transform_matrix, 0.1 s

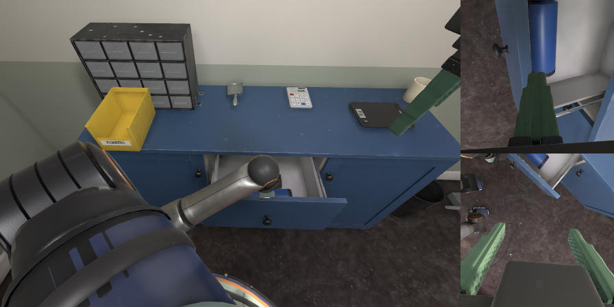R 444 49 1220, 13 9 -99, 98 -16 12, 80. L 412 228 821, 37 11 -92, 62 71 33, 0. Camera 93 56 1404, 44 47 -76, 73 -68 0
right matrix: 0.149 0.980 0.131 0.444 0.983 -0.162 0.091 0.049 0.111 0.116 -0.987 1.220; gripper: 0.080
left matrix: -0.690 0.625 0.365 0.412 0.698 0.708 0.106 0.228 -0.192 0.328 -0.925 0.821; gripper: 0.000

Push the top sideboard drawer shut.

right matrix: 0.149 0.980 0.132 0.444 0.983 -0.161 0.091 0.049 0.110 0.116 -0.987 1.220
left matrix: -0.693 0.584 0.422 0.381 0.696 0.695 0.180 0.202 -0.188 0.418 -0.889 0.805
